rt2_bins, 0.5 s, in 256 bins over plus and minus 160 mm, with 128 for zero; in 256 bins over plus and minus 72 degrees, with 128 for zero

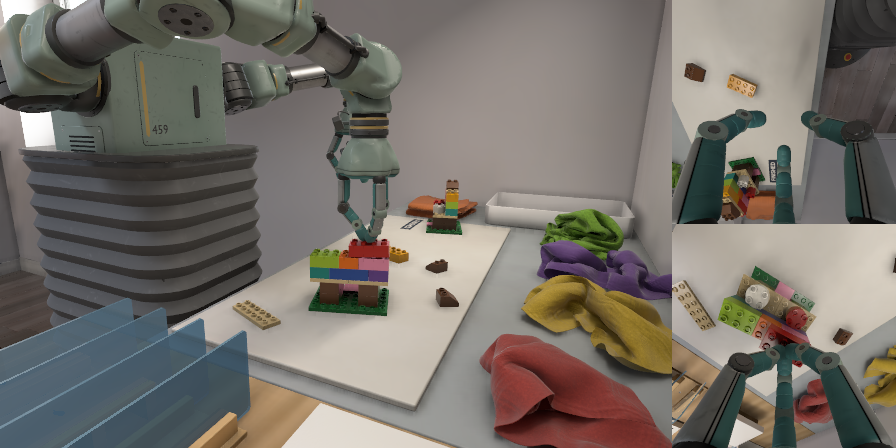R 496 7 139, 0 0 -100, 95 31 0, 0, tips 0 -5 147, 7 5 147, -6 4 147. L 348 280 191, 0 0 -100, -86 -50 0, 47, tips 0 31 147, 27 -16 146, -28 -16 147. Base. Camera 758 -608 317, -45 86 -24, 89 46 0

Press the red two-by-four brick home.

0 127 127 117 128 128 128 180 128 148 113 104 115 105 152 115 104 128 128 128 128 128 128 170 128 128 128 128 128 128 128 128 128 128 128 128
